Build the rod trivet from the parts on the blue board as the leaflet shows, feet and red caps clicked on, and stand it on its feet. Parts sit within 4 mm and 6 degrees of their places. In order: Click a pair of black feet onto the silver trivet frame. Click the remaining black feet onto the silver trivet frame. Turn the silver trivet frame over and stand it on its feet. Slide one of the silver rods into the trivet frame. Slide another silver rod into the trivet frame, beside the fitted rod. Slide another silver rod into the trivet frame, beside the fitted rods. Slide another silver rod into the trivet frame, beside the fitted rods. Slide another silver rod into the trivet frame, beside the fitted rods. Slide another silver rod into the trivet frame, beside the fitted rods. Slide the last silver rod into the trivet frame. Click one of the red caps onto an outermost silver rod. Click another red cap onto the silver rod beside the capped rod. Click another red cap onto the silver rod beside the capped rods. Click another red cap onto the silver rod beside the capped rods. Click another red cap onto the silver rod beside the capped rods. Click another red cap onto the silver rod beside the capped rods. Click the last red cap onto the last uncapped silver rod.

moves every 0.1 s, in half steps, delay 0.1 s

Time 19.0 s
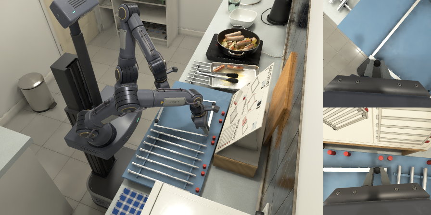C547 R546767457533594492478500402018e457685436 L496768525520598506530500405019e450664574

hold
R497508499 L497506499
R497516499 L497512499
R497522499 L498516501
R497526499 L498520501
R498526501
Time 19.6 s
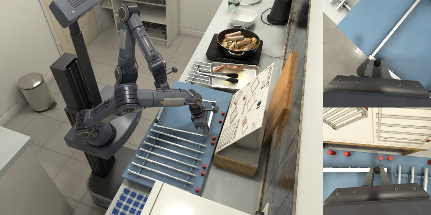C547 R546768457535593492478500402018e457685436 L496768525521598506530500404019e450664573

R498524501
R498514501 L498508501
R497502499 L498498501
R497494499 L498492501
R497486499 L498484501
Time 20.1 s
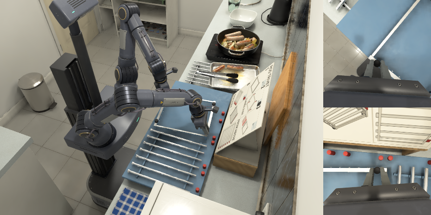C547 R546768457534594492479500402018e457685436 L496769525520598506530500405019e450664574

hold
hold
L496496500
hold
L497498499
R497502499 L497506499
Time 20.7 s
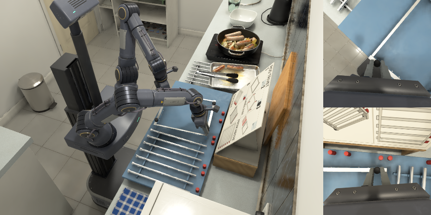C547 R546767457533594492479500402018e457685436 L496767525520598507530500405019e449664575

R497508499502500499514 L497510499500500500513
L496508500
R498500501
hold
hold
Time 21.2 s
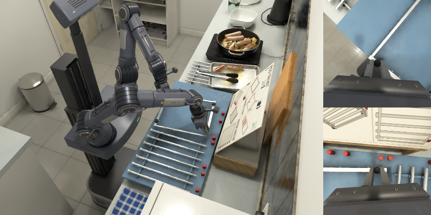C547 R546768457533594493479500402027e457685436 L496769525520598507530500405028e450664574

hold
R497500499
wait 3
R497494499500500500503 L500494500
R493470499502500499500 L506472494498496501500
R486444499508500498500 L517452486498490501500
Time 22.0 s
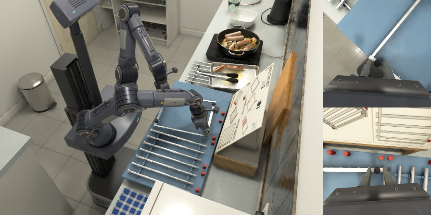C547 R546767457533594493479500402032e456684436 L496768525519598507530500405032e449664575

R469436497520498498500e455478456 L543456470496478502500
R453442494532496496500e441478434 L567472452496468505500
R445444491538496495500 L580482443494462506500
R443444492539494497500 L579484443494460506500
R441442496539494497500 L580488447494460506500
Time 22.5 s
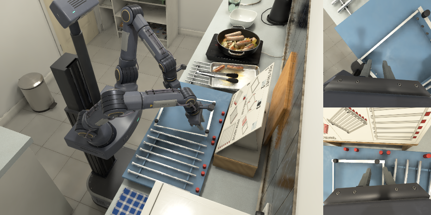C547 R536752456536592516481524405035e440678421 L512759515514599507553498415032e459663559

R443442497539494497500 L580494447494462506500
R443440495541494496500 L581500444491460505500
R442442493540494499500 L581506444491460505500
R443442495540494499500 L579512445493462504500
R443438495541494496500 L584518445494462506500
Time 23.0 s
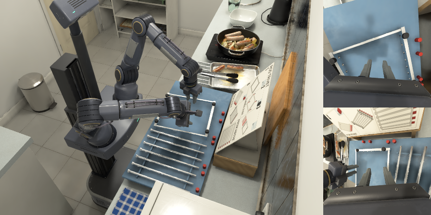C547 R521737455537579548487556418035e422676410 L533759500506600505580498440032e475669539

R442440493539496497500 L581522444494462506500
R447442495538496498500 L576522447493462504500
R457452496530496497500 L559518458495470503500
R469466497521496497500 L542512473496480500500
R482482501 L521506489497490499500
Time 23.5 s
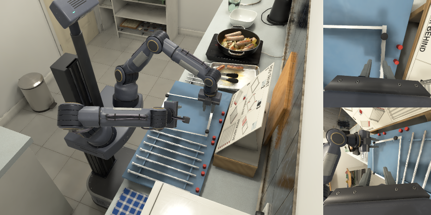C547 R508723453538559571492579439035e408675407 L553765487500600501594500467032e489681525

R494494501504498500500
L499498503
L498498501
L498502501
L498516501
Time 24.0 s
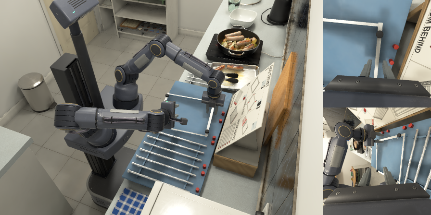C547 R507722453537557574493581442035e408676407 L554765486500600500595500470032e490682524

L498530501
L498536501
L499534503
L499532503
L499528503
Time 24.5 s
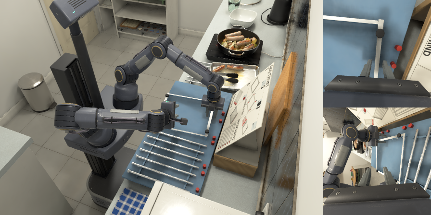C547 R507722453537557574492581442035e408676407 L554773486500600500595500470032e492685523

L498516501
L498504501
hold
L498498501498500501468
hold
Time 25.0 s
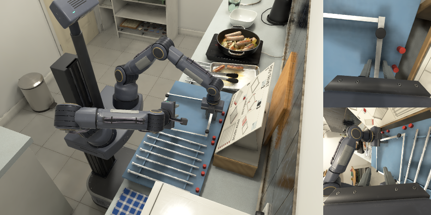C547 R507722453537557574492581442035e408676407 L554776486500600500595500470032e493685522

hold
hold
hold
hold
hold
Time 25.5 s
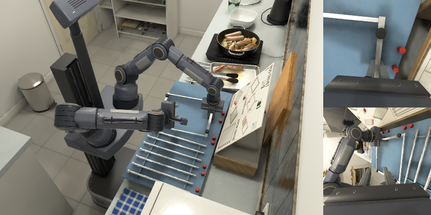C547 R507722453537557574492581442035e408676407 L554776486500600500595500470012e493685522

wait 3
L499498503
hold
hold
L499472503497500490500
L499444503494502481500
L498422501492508473500
L500418500489516472500
L503424501490526474500
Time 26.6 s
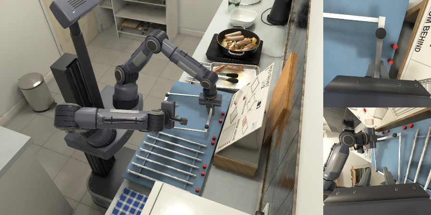C547 R507722453537557574493581442035e408676407 L555763485518598493592480467012e483675529

L503434501490532478500
L502442499490532482500
L501444497490532482500
L499446498489532483500
L497448499487532484500
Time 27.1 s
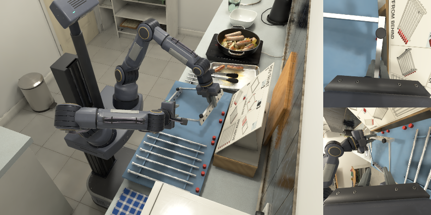C547 R507722453537557574492581442035e408676407 L556748485533591476573459446012e476669542

L496448500487532484500
L496450500485530485500
L495448498485532485500
L492450498484532488500
L491452500484530488500
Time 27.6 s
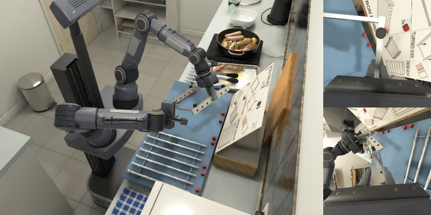C547 R507722453537557574492581442035e408676407 L555735484535581452548441435012e472667555

L489452501483530489500
L487454500481530490500
L485454501481530490500
L482454501479528491500
R497498504 L480454502478528494500
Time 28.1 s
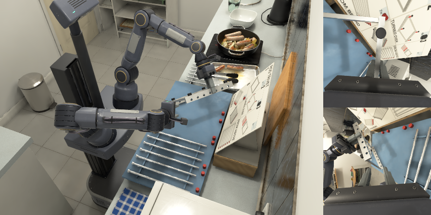C547 R507722453537557574492581442035e408676407 L551723483526563427521422441012e471668565

R501490515509500500500 L480452504478528494500
R506480528518498499500 L478450505477528495500
R512472539526496497500e522524474 L473450505475526496500
R517466548532496496500 L472452506473524496500
R518462549535496497500 L468456508473522496500
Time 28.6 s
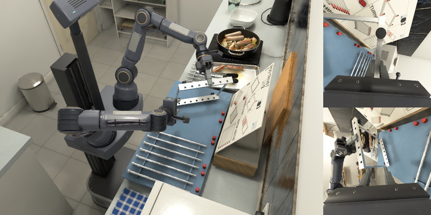C547 R510716460536542583495590456035e412680402 L546712484511543411505410457012e471669571

R517460552535496497500 L466460509471520497500
R517460552535496497500 L463464511470518500500
R514462551536496494500 L460470515469518501500
R515462549536496494500 L456478515467516502500
R515464544532496496500 L457484517468512504500
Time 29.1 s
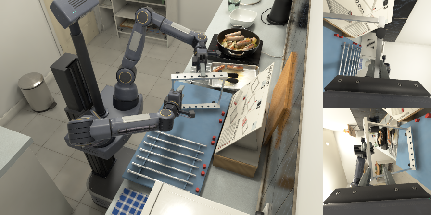C547 R515707474533513593499599487035e421688396 L537704487496514401499401486012e471671574

R512472534524498498500 L464490513475508504500
R506480524517498498500 L474494510485506501500
L483496507491502500500
R499496503
hold
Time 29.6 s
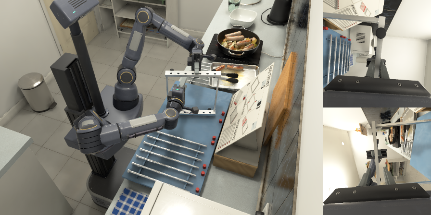C547 R517702479532500595500600499035e427693394 L532703489492500400500400500012e470671576

hold
R506500528
R515500556
R518498570
R517498561
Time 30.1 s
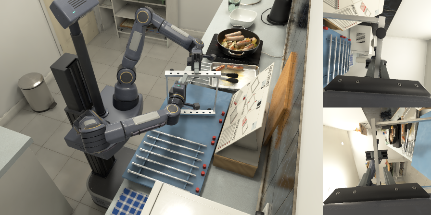C547 R520702488531501595500600499035e433694396 L532703489492500400500400500012e470671576

R515500553
R511500544 L497496499
R505498527
hold
hold
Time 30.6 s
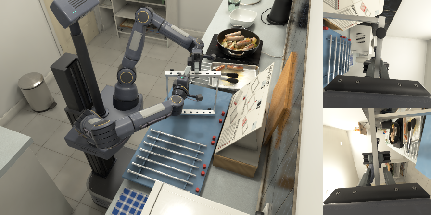C547 R524703497532501595500600499035e439694400 L532703489492500400500400500012e470671576

R495498498502500499464
hold
R497500499500500500500
hold
hold
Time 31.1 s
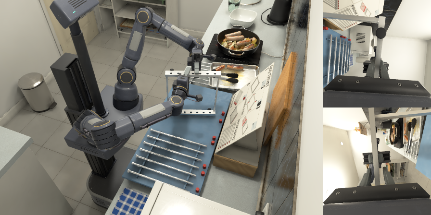C547 R524703497532500595500600500018e439694400 L532703489492500400500400500012e470671576

hold
R496498500
hold
hold
hold
hold
L497498499500500500522
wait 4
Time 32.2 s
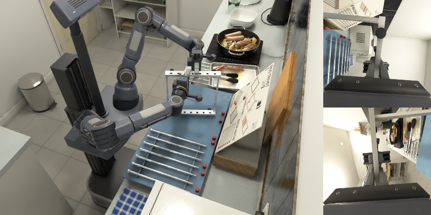C547 R523703497532501595500600499012e439694400 L532702489492500400500400500024e470671576

hold
hold
hold
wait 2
L497498506
L498498530
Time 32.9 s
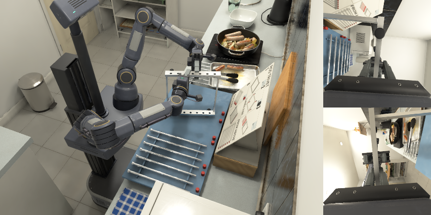C547 R523703497532501595500600499012e439694400 L532702489492500400500400500034e470671576

L502500558502502499500
L504504575506504490500
R496496502499500498500 L508512578510508481500
R490498499491502500500 L509516566515512474500
R483498498482504501500 L508520557519516472500
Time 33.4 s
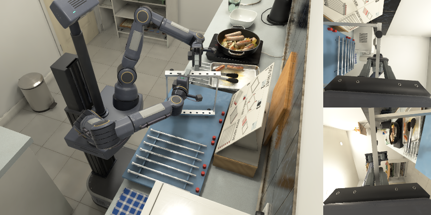C547 R523703497532502595500600498012e438692400 L534704505489506401491401495034e469671578

R479502503473506501500 L506518549519516469500
R478508510469508501500 L507520546519514469500
R485514515467512502500 L510520547519514469500
R491518521468516504500 L511520549518516470500
R498524526468518504500 L511520549519516469500
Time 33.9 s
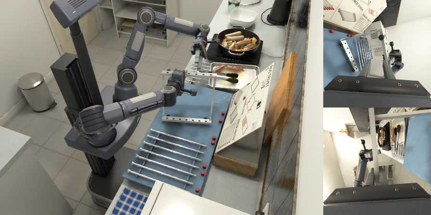C547 R519706499539528588494596472012e427677412 L537710519480528406462409481034e473673579

R501528531469518506500 L511520549519514469500
R506532536471520505500 L508520548519514469500
R511538542472520506500 L511520549519514469500
R518544549470516507500 L511520549519516469500
R521548555466512509500 L512520548519514469500
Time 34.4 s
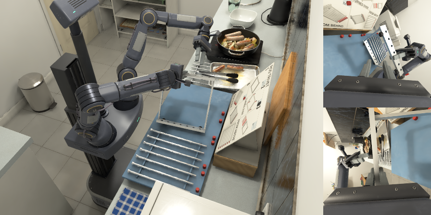C547 R521716509550553569481584449012e428668430 L540715532479549415436428474034e475675580

R521552559465508510500 L513520550519514469500
R522556561466504512500 L513518552519514469500
R521564559464500513500 L512518551519516469500
R520566553464498513500 L512518548519514469500
R517568548466498512500 L512516548519514469500
